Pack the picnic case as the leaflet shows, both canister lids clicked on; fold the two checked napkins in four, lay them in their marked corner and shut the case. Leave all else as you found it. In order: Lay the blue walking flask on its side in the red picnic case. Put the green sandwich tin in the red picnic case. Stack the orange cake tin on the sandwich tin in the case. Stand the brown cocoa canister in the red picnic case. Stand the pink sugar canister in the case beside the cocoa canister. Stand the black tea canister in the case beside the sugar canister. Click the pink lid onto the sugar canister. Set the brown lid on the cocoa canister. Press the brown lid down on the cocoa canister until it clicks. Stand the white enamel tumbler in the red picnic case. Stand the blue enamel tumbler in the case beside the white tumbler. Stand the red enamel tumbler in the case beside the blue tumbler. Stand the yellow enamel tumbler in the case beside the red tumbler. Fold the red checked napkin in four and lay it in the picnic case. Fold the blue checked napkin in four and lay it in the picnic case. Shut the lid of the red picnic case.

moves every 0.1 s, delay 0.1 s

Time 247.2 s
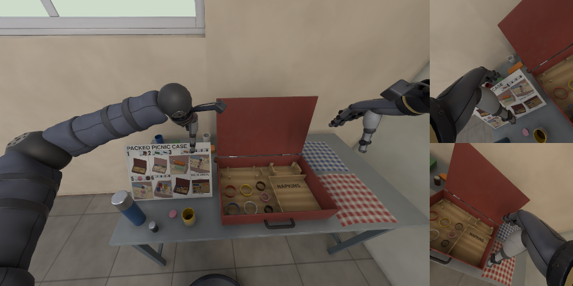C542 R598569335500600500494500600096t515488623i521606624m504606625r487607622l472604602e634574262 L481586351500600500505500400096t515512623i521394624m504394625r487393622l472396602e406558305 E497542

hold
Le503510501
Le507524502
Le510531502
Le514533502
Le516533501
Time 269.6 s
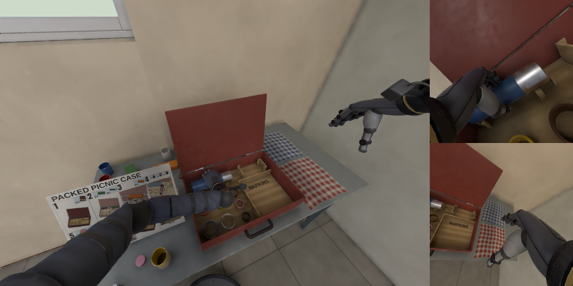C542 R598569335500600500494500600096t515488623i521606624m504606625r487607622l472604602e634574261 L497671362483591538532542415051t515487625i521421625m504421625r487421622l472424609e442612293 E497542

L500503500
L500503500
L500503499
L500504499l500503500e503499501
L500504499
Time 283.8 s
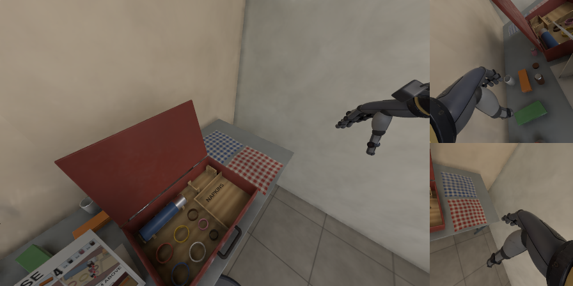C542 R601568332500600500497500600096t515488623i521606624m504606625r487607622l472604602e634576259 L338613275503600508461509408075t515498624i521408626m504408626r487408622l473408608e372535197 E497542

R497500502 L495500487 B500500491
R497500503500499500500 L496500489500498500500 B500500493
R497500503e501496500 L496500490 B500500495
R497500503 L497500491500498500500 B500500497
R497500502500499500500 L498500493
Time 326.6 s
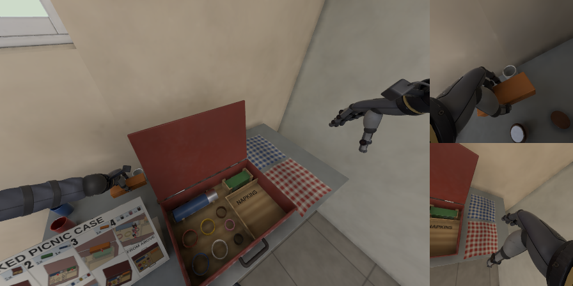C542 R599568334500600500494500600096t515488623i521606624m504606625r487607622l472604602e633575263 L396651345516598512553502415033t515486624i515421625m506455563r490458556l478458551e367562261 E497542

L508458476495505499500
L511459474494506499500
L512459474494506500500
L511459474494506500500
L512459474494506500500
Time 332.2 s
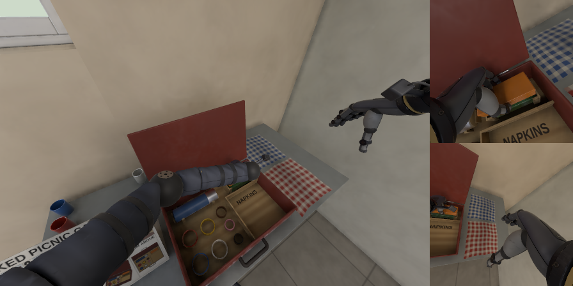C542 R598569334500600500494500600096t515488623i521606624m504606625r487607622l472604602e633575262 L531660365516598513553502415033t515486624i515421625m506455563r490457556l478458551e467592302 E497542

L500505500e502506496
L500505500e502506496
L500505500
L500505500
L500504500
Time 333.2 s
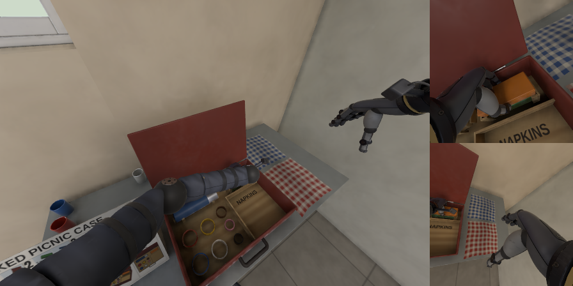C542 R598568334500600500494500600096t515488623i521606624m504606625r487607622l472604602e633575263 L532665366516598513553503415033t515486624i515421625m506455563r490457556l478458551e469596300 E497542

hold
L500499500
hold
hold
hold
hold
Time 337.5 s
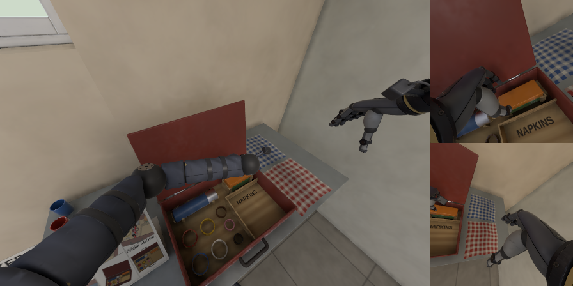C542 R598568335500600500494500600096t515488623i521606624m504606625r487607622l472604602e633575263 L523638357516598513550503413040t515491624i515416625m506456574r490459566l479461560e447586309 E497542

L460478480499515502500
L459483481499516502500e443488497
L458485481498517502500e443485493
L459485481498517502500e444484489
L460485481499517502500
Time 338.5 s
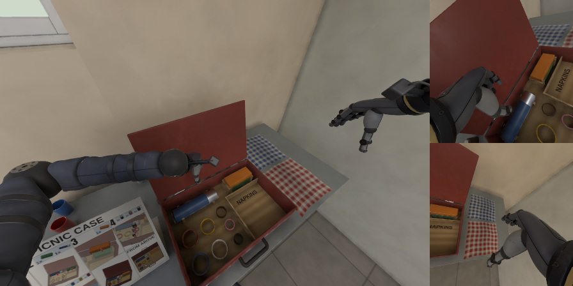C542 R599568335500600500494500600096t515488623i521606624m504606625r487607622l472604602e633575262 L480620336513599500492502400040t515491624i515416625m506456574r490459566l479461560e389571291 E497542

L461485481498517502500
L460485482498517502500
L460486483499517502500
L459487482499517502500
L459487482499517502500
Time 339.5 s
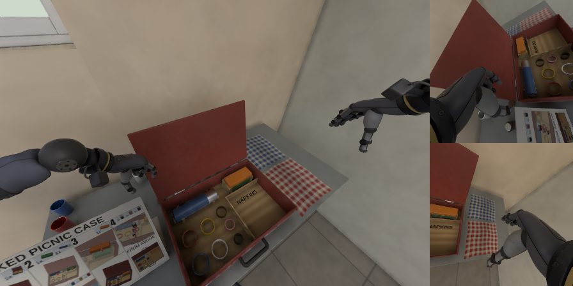C542 R599568335500600500494500600096t515488623i521606624m504606625r487607622l472604602e633575263 L438608318503600494437497422040t515491624i515416625m506456574r490459566l479461560e363559247 E497542

L461529505502516501500
L464534508502516500500
L466536510502515500500
L468538511502514501500
L470539512502513500500
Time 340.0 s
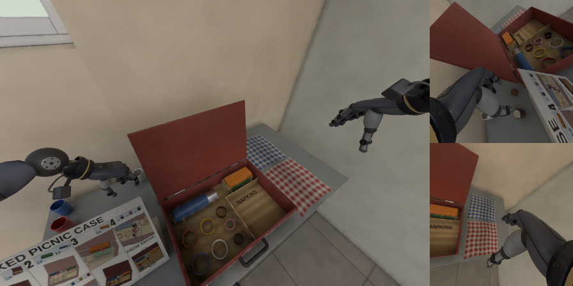C542 R599568335500600500494500600096t515488623i521606624m504606625r487607622l472604602e633575263 L417622321500600497418498443040t515491624i515416625m506456574r490459566l479461560e362560241 E497542

L471539511502513500500e503508517
L476541510502512500500e504509518
L484544508502509500500e505512519
L493542504501505500500
L500532502
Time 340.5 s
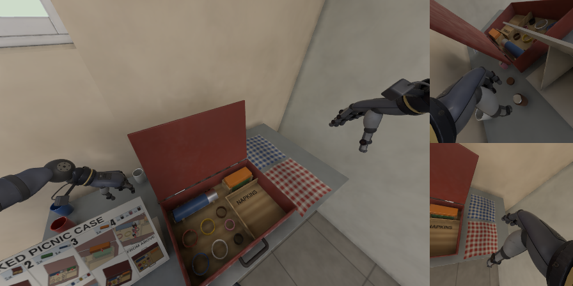C542 R599568335500600500494500600096t515488623i521606624m504606625r487607622l472604602e633575263 L403645326501600499407500462040t515491624i515416625m506456574r490459566l479461560e364566250 E497542

L503519500
L502508500
hold
hold
hold
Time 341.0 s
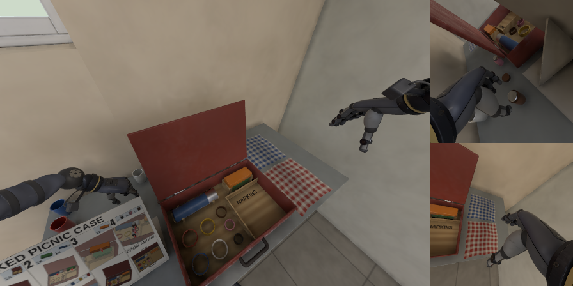C542 R599568335500600500494500600096t515488623i521606624m504606625r487607622l472604602e633575263 L403654327501600500407501463040t515491624i515416625m506456574r490459566l479461560e365569253 E497542

L500505500
L501511500
L502517500
L502520500
L502521500
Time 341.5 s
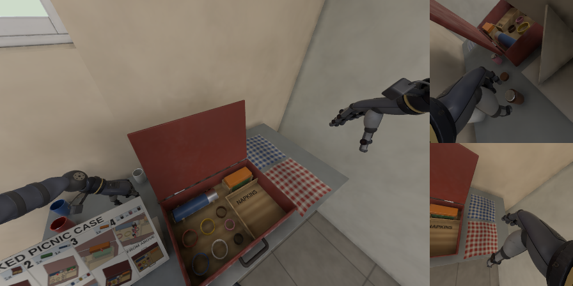C542 R599568335500600500494500600096t515488623i521606624m504606625r487607622l472604602e633575263 L404661327501600500407500463040t515491624i515416625m506456574r490459566l479461560e367572255 E497542

L500519500
L500518500
L500517500
L501513500
L500509500
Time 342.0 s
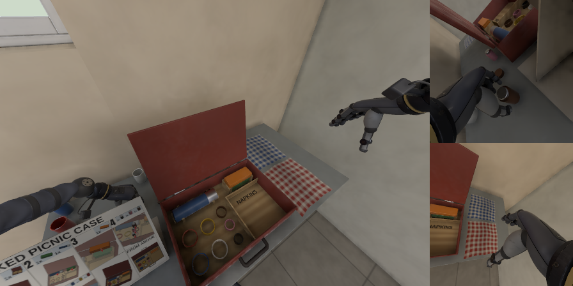C542 R599568335500600500494500600096t515488623i521606624m504606625r487607622l472604602e633575263 L404670327501600500407501463040t515491624i515416625m506456574r490459566l479461560e369577258 E497542

hold
hold
L500500499
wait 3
Lt500496500i500505500
hold
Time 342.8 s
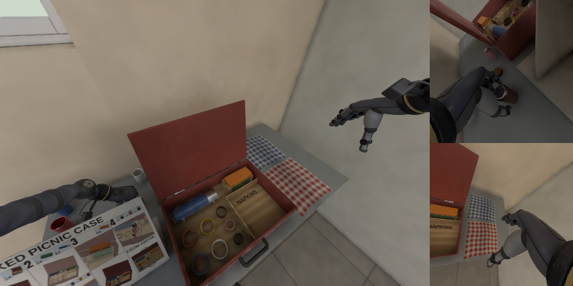C542 R599568335500600500494500600096t515488623i521606624m504606625r487607622l472604602e633575263 L404671327500600500407500463038t515490624i515417625m506456574r490459566l479461560e369578258 E497542

Lt500496500i500505500
Lt500496500i500505500
Li500505500
Lt500496500i500505500
Lt500496500i500505500
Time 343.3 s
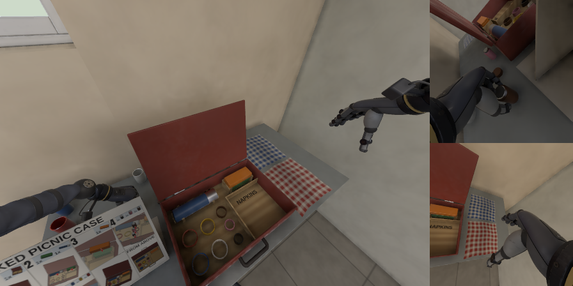C542 R599568335500600500494500600096t515488623i521606624m504606625r487607622l472604602e633575263 L404671327500600500407500463028t515484624i515425626m506457574r490459566l479461560e369578258 E497542

Lt500496500i500506500
Lt500496500i500506500
Li500504499
Lt501488498i502511497m500500498r500500498l500500498
Lt502480496i503518495m500500497r500500497
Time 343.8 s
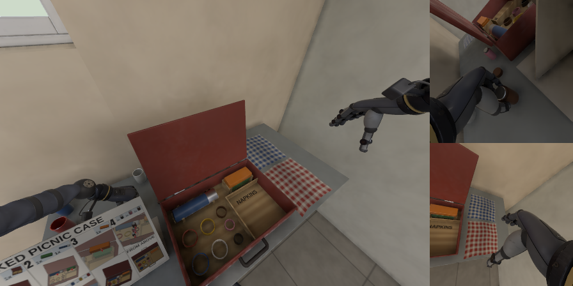C542 R599568335500600500494500600096t515488623i521606624m504606625r487607622l472604602e633575263 L404671327500600500407500463024t515482625i515429625m506457573r490459566l479461559e369578258 E497542

Lt502477494i503521494m500500497l501500497
Li502521494m500500497r500500497
Li502522494m500500497r500500497l501499498
Lm500500497l500500498
Lm500500497r500500497l500500498
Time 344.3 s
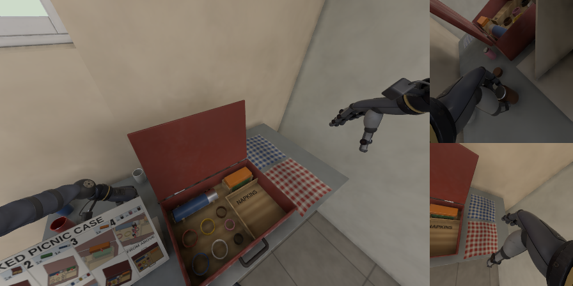C542 R599568335500600500494500600096t515488623i521606624m504606625r487607622l472604602e633575263 L404671327500600500407500463022t515480624i515430625m506456568r490459561l479460555e369578258 E497542

L500495500
L499486500m500500497r500499497l500499498
L499474500
L499464500e493480492
L501459499501499501500m500499498r500499498l500499498
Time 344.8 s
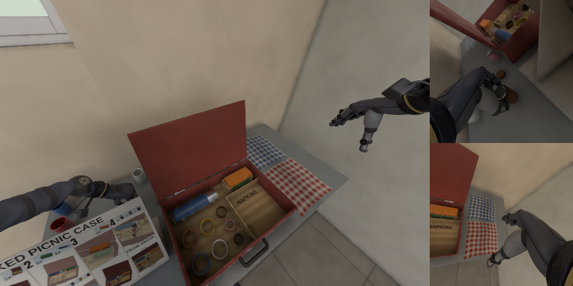C542 R599568334500600500494500600096t515488623i521606624m504606625r487607622l472604602e633575263 L404664327500600500407500463022t515480624i515430625m506456565r490459558l479459553e368575256 E497542

L504456497502498501500
L509454495502496501500
L513452494503494501500
L516451493504493501500
L517451492504493501500
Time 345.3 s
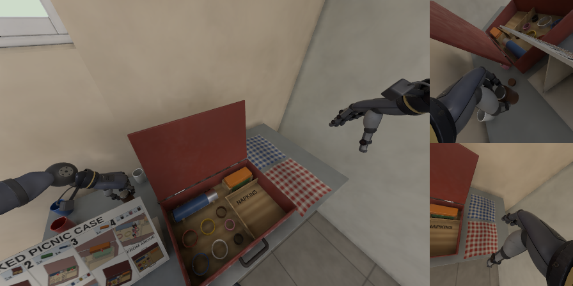C542 R599568334500600500494500600096t515488623i521606624m504606625r487607622l472604602e633575262 L408639325498600505410500457023t515480624i515430625m506455563r490458556l478459551e363564246 E497542

L517452492503493501500
L517452493503493501500
L520453494503493501500
L524455494503493502500
L531459495502493502500
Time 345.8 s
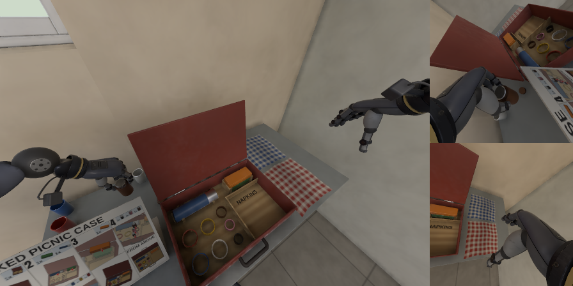C542 R599568335500600500494500600096t515488623i521606624m504606625r487607622l472604602e633575263 L418614321494599511416501446023t515480624i515430625m506455563r490458556l478459551e362558236 E497542

L537465498501493502500
L544475501500493502500t500478495r499499499
L548487503499493502500e508498546
L551498504499494502500e512498553
L551507504498494501500e516500554
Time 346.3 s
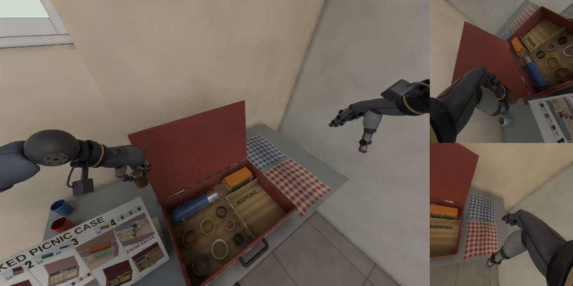C542 R599569335500600500494500600096t515488623i521606624m504606625r487607622l472604602e633575262 L443601321487599511424498435023t514480624i515430625m506455563r490457556l478458551e365558255 E497542

L549516503498493499500
L546521503498493498500
L544526502498493497500
L541529501499492496500
L540531501499492496500
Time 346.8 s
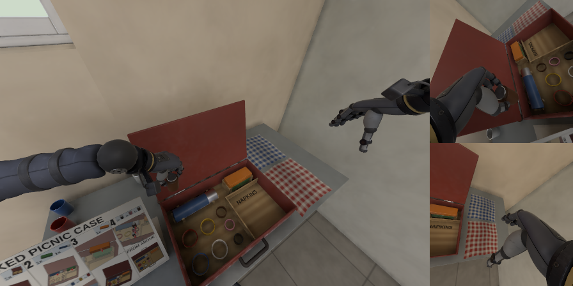C542 R598568334500600500494500600096t515488623i521606624m504606625r487607622l472604602e633575262 L468612323490599506433497425023t514480624i515430625m506455563r490457556l478458551e378564280 E497542

L540531501499493496500
L541531501499493496500
L540532501499493496500e536526525
L539532501499493497500t503478495
L539531502499493497500
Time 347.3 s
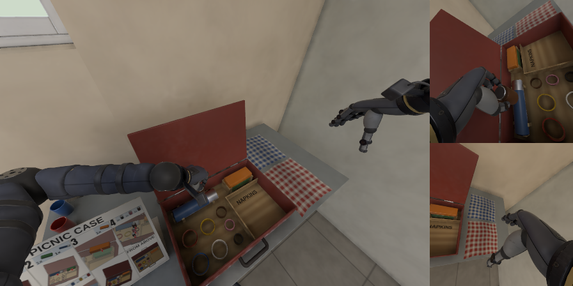C542 R599568334500600500495500600096t515488623i521606624m504606625r487607622l472604602e633575262 L489630324496600502444499417023t514480624i515430625m506455563r490457556l478458551e397578295 E497542

L536531501499494496500
L531532501499495497500
L524533500500496498500e525523503
L517534500500497499500e518521499
L511534500e512519496
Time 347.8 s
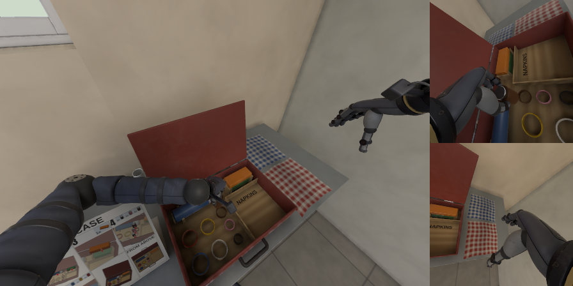C542 R598568334500600500494500600096t515488623i521606624m504606625r487607622l472604602e633575262 L504646324500600500451500413023t515480624i515430625m506455563r490457556l478458551e410590299 E497542

L507534500e508517494
L504529500e506514494
L502521500e504511495
L501512500e502506497
L500505500e500503499
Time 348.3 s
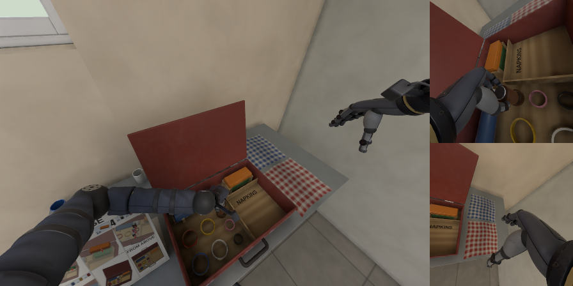C542 R598569334500600500494500600096t515488623i521606624m504606625r487607622l472604602e633575262 L508662324500600500452500412023t515480624i515430625m506455563r490457556l478458551e415599296 E497542

Le500501500
hold
L500499500
L500501500
L501502501
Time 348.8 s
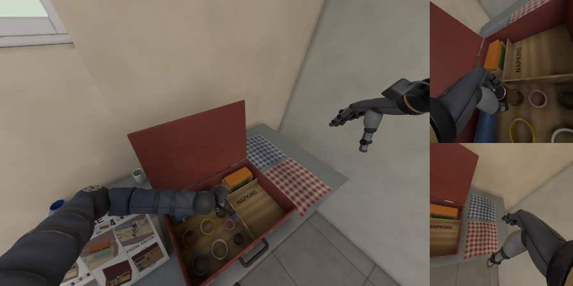C542 R598568334500600500494500600096t515488623i521606624m504606625r487607622l472604602e633575262 L508662324500600500452500412023t515480624i515430625m506455563r490457556l478458551e415599296 E497542

L502503501
L502504501
L501505500
L500505500
L500504500
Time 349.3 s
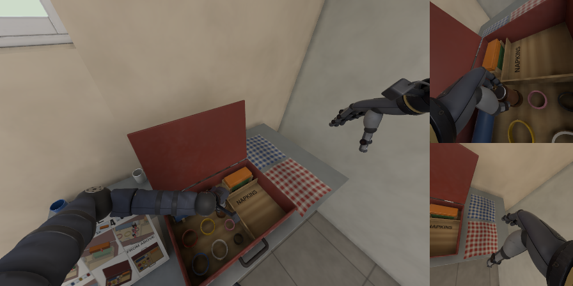C542 R598568334500600500494500600096t515488623i521606624m504606625r487607622l472604602e633575262 L508664325500600500452500412023t515480624i515430625m506455563r490457556l478458551e416601296 E497542

L500504500
L500504500
L500505500
L500505500
L500504499
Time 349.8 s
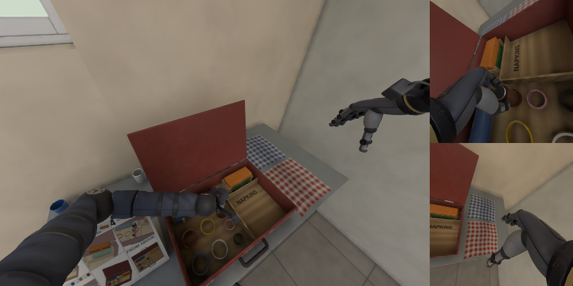C542 R598568334500600500494500600096t515488623i521606624m504606625r487607622l472604602e633575262 L508667325500600500452500412023t515480624i515430625m506455563r490457556l478458551e417602295 E497542

L500504500
L500505500
hold
L500501500
hold
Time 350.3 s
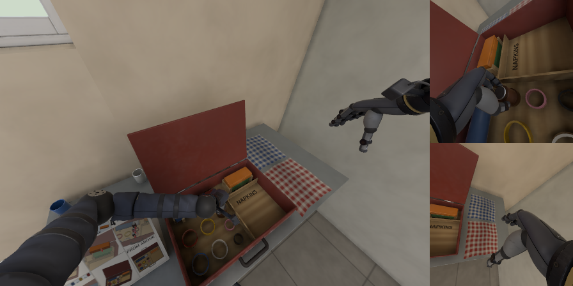C542 R598568334500600500494500600096t515488623i521606624m504606625r487607622l472604602e633575262 L508669325500600500452500412023t515480624i515430625m506455563r490457556l478458551e417603294 E497542

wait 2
Lt501489498i502511498
Lt500501500i500501500
Lt500502500i500499500
Lt500502500i500497500
Lt500503500i500496500
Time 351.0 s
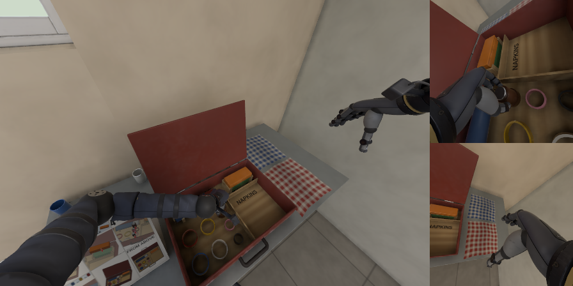C542 R598568335500600500494500600096t515488623i521606624m504606625r487607622l472604602e633575262 L508669325500600500452500412027t514483624i515428626m506455563r490457556l478458551e417603294 E497542

Lt500506500i500492500m500501503r500501502l500501501
Lm500500506r500502506l501503503
Lt500502500m500500506r500501504l501502505
Lm500500506
Lt501499500m500501505r500501505l500500502
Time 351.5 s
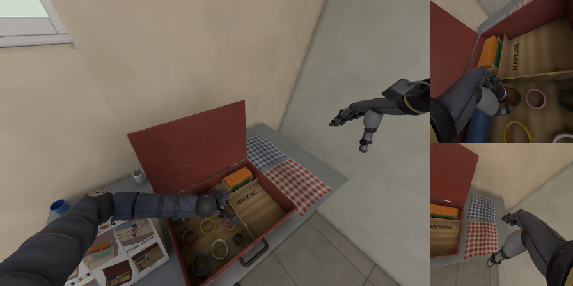C542 R598568335500600500494500600096t515488623i521606624m504606625r487607622l472604602e633575262 L508669325500600500452500412035t514488624i515420626m506456569r490459560l479461555e417603294 E497542

Lm500501504l500500502
Lr500501505
Lr500500502l501500502
hold
Ll501500502
L499495499t500503500i500497500
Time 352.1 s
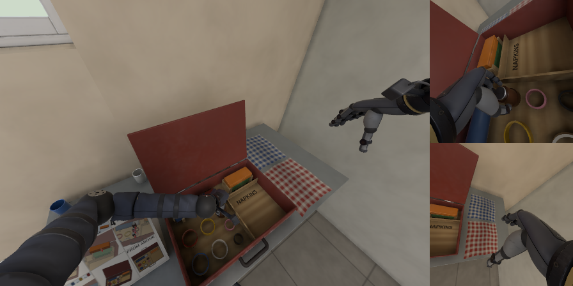C542 R598568335500600500494500600096t515488623i521606624m504606625r487607622l472604602e633575262 L508669325500600500452500412034t515487624i515420626m506457574r490460566l479461558e417603294 E497542

L499486499l500500501e497492504
L498475500t500502500e495486507
L496466500500501499500e491482508
L489462499500503499500e482479505
L478461497501507499500e470474500
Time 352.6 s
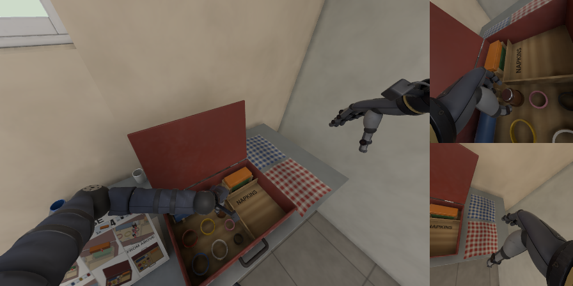C542 R598568335500600500494500600096t515488623i521606624m504606625r487607622l472604602e633575262 L507657325501600501451501413038t515490624i515417626m506457574r490460566l479461559e412596297 E497542

L469463496501510499500e461470494
L463465495500511499500e456468488
L461466494500512499500e454465483
L460467494501512498500e455464477
L461467495501512498500
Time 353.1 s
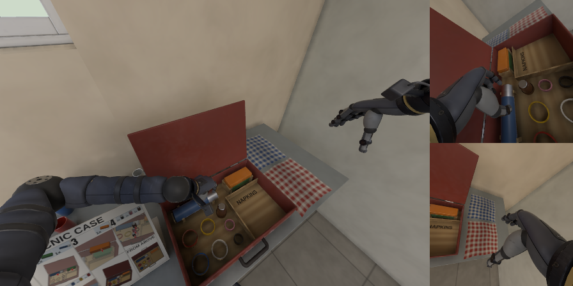C542 R599568335500600500494500600096t515488623i521606624m504606625r487607622l472604602e633575262 L489637322503600502435504424038t515490624i515417626m506457574r490460566l479461559e389578290 E497542

L461467495500512499500
L460467495500512499500
L460467495500512498500
L459469495501512498500
L457472496501512498500
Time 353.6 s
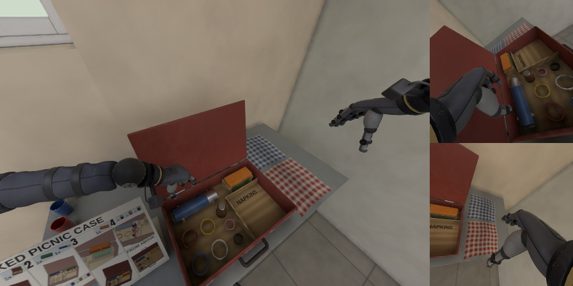C542 R599568335500600500494500600096t515488623i521606624m504606625r487607622l472604602e633575262 L470621320507600503421507439038t515490624i515417626m506457574r490460566l479461559e374564274 E497542

L454476496501512498500
L452480497501512498500
L450487497501511497500
L449493497501510497500
L449500499501509497500
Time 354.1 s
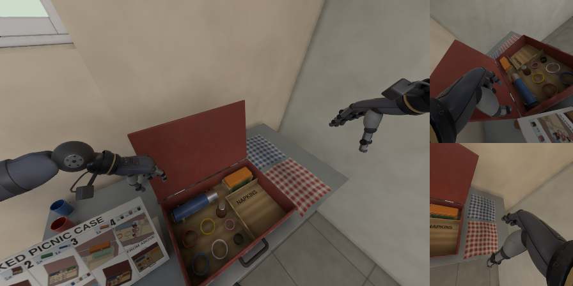C542 R599568335500600500494500600096t515488623i521606624m504606625r487607622l472604602e633575262 L442609318513599504410513458038t515490624i515417626m506457574r490460566l479461559e363558245 E497542

L449507502501509496500
L452516507500508495500
L458524513499508494500
L467532520497509493500e503505526
L478538525496508493500e508511538
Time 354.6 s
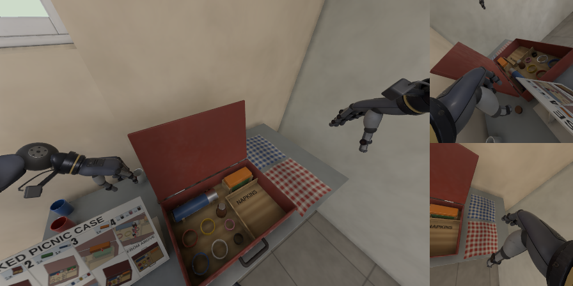C542 R599568335500600500494500600096t515488623i521606624m504606625r487607622l472604602e633575263 L419615320521598502407521471038t515490624i515417626m506457574r490460566l479461559e362560242 E497542

L488541529496507494500e512516544
L496544528496506494500
L502540527496504495500
L508537523497503496500
L513534519498503498500e522530528
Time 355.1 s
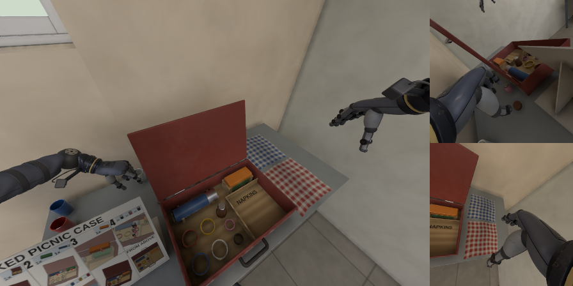C542 R599568334500600500494500600096t515488623i521606624m504606625r487607622l472604602e633574262 L414638335534593491407532481038t515490624i515417626m506457574r490460566l479461559e372572268 E497542

L517530516499502499500e521532520
L521527513e518527515
L523524511500500500500e517522513
L519517508e512513508
L509508503
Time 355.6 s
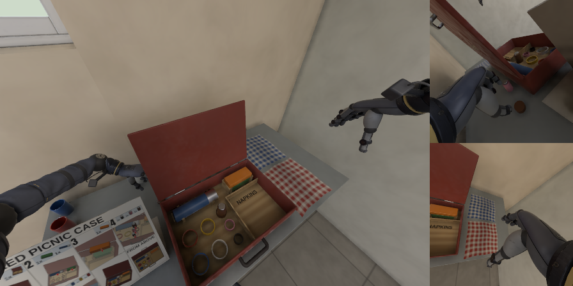C542 R599568334500600500494500600096t515488623i521606624m504606625r487607622l472604602e633575262 L424652342536592488408534482038t515490624i515417626m506457574r490460566l479461559e380584276 E497542

hold
hold
hold
hold
L505503502
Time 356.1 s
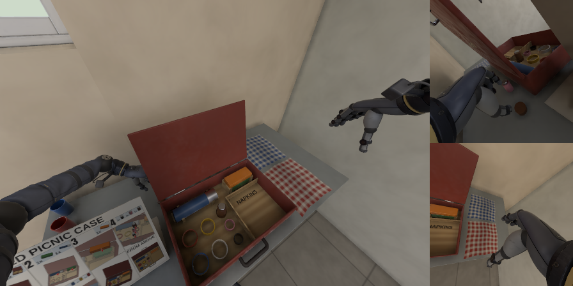C542 R599568335500600500494500600096t515488623i521606624m504606625r487607622l472604602e633575262 L426654343536593488408534482038t515490624i515417626m506457574r490460566l479461559e382585278 E497542

L510507504
L516511506
L520513507e513514507
L522513506
L523511506
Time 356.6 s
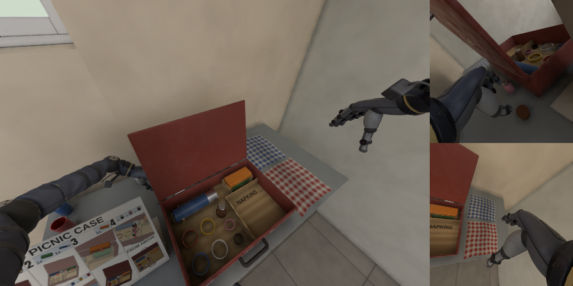C542 R599568334500600500494500600096t515488623i521606624m504606625r487607622l472604602e633575262 L433659345536592488408534482038t515490624i515417626m506457574r490460566l479461559e387591281 E497542

L524508506
L524507505
L524507505
L524507505
L521508504
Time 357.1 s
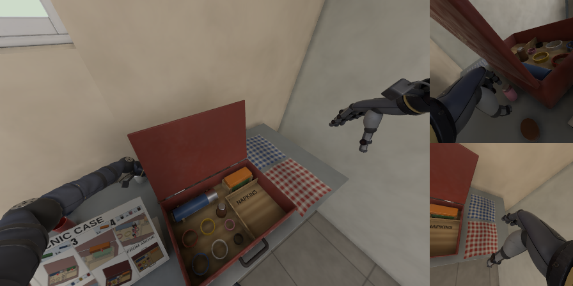C542 R599568335500600500494500600096t515488623i521606624m504606625r487607622l472604602e633575262 L446664349536593488407534482038t515490624i515417626m506457574r490460566l479461559e394595285 E497542

L516511502
L512513501
L508514500
L507514500e510505504
L505514500e510505504
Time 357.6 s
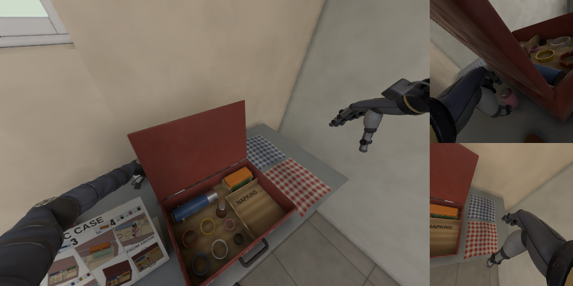C542 R598568335500600500494500600096t515488623i521606624m504606625r487607622l472604602e633575262 L453670350536593488407534482038t515490624i515417626m506457574r490460566l479461559e400599287 E497542

L504511500e509505503
L503508500e506504501
hold
hold
hold
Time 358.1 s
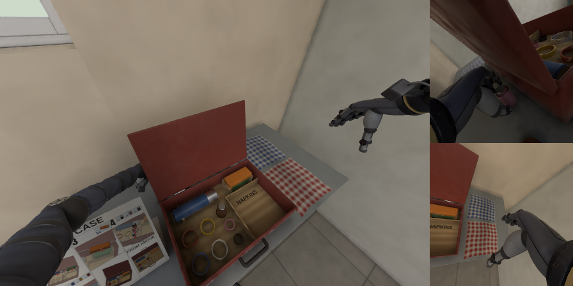C542 R598568335500600500494500600096t515488623i521606624m504606625r487607622l472604602e633575262 L455675350536593488408534482038t515490624i515417626m506457574r490460566l479461559e402600288 E497542

Lt500494500i500505500
hold
Li500505500
Lt500496500i500505500
Lt500497500i500506500
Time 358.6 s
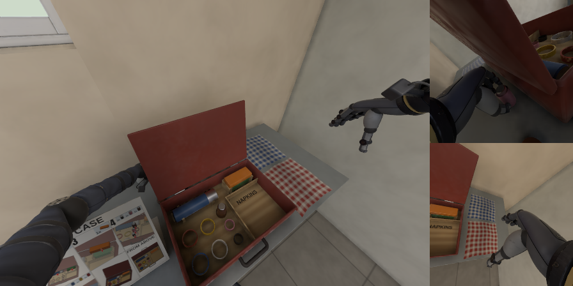C542 R598568335500600500494500600096t515488623i521606624m504606625r487607622l472604602e633575262 L455675350536593488407534482029t515484624i515423626m506457574r490460566l479461559e402600288 E497542

Lt500497500i500506500
Lt500496500i500506500
Lt500496500i500506500
Lt500496500i500507500
Li501506499
Lt501488497i502513496m500499498r500499498l500499498
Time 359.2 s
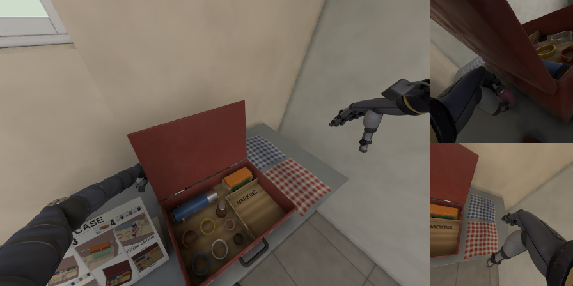C542 R598568335500600500494500600096t515488623i521606624m504606625r487607622l472604602e633575262 L455674350536593488408534482021t515480625i515431626m507457574r490460566l479461559e402600288 E497542

Lt501479495i503520494m500500497r500500497l501500497
Lt502477494i503520493m500500497r500500497l501499497
Lt502477494i503520494m500500497r500500497l501499498
Lt501484497i502514497m500500497r500500497l501500498
Lt501489498i501509498m500500497r500500497l500500498
